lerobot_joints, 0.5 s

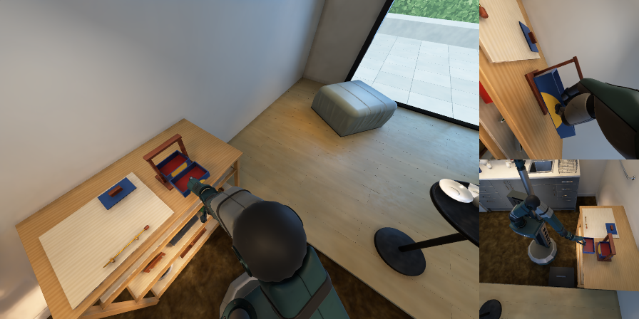R joints -94 43 108 -32 -30, 14 650 138, 26 47 -84, -46 83 32, 0, tips 19 60 115, 22 72 126, 4 71 127. Torso joints 711. Base. Head 58 52. Camera -20 237 815, 33 52 -79, 85 -53 0
{"j1.pos": -94.4, "j2.pos": 43.2, "j3.pos": 107.7, "j4.pos": -32.0, "j5.pos": -29.6, "grip.pos": 0, "thumb_x.pos": 18.7, "thumb_y.pos": 59.9, "thumb_z.pos": 114.5, "index_x.pos": 21.5, "index_y.pos": 72.3, "index_z.pos": 126.5, "middle_x.pos": 3.7, "middle_y.pos": 70.7, "middle_z.pos": 127.4, "t1.pos": 710.7, "forward.pos": 0.0, "left.pos": 0.0, "turn_left.pos": 0.0, "pan.pos": 58.0, "tilt.pos": 52.1}

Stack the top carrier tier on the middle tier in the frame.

{"j1.pos": -94.8, "j2.pos": 49.8, "j3.pos": 94.0, "j4.pos": -26.1, "j5.pos": -29.8, "grip.pos": 0, "thumb_x.pos": 19.7, "thumb_y.pos": 70.7, "thumb_z.pos": 106.7, "index_x.pos": 21.0, "index_y.pos": 64.7, "index_z.pos": 125.4, "middle_x.pos": 4.1, "middle_y.pos": 64.2, "middle_z.pos": 125.2, "t1.pos": 710.7, "forward.pos": 0.0, "left.pos": 0.0, "turn_left.pos": 0.0, "pan.pos": 57.8, "tilt.pos": 52.1}
